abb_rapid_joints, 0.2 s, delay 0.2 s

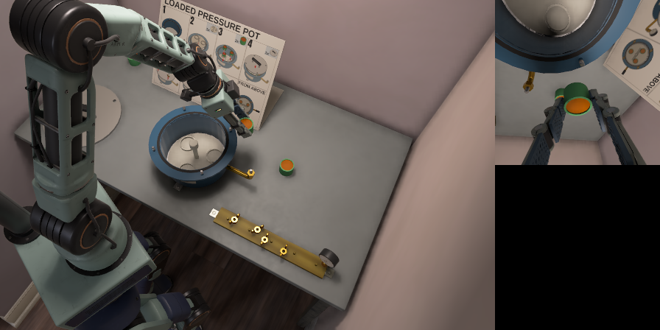R joints -23 22 -2 124 -46 26 93, 498 78 177, 36 -22 -91, 53 85 1, 43. Torso joints 402. Camera 124 -408 1072, 30 37 -88, 78 -62 0
MoveAbsJ [-23.0,21.5,-2.4,123.6,-46.2,26.3,93.5], vmax, fine, tool0;
g_MoveTo 42.5;
Set_torso [401.6];

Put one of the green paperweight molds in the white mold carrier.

MoveAbsJ [-31.9,17.9,1.5,130.4,-48.6,32.1,110.9], vmax, fine, tool0;
g_MoveTo 40.8;
